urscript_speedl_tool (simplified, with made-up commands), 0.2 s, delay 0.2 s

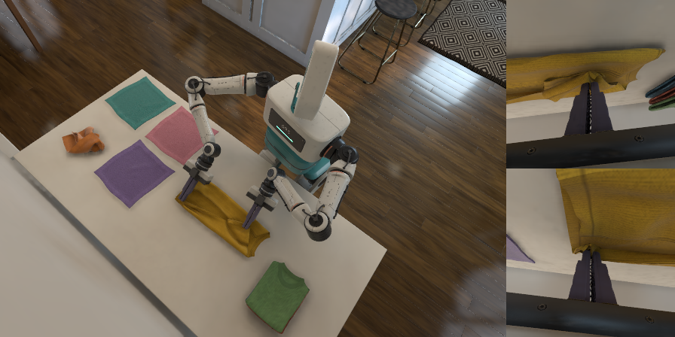R -204 1299 537, -49 62 -61, 78 -1 -62, 3. L 83 1288 413, -43 62 -65, 83 0 -56, 3. Base. Camera 2128, 8 88 47, 100 -9 0

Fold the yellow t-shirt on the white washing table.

right: speedl(in_tool([0.008, -0.001, -0.018, 0.00, 0.00, 0.00]), a=5)
right: rq_move(219)
left: speedl(in_tool([0.015, 0.000, -0.015, -0.01, -0.05, 0.01]), a=5)
left: rq_move(219)
set_base([0.000, 0.000, 0.00])
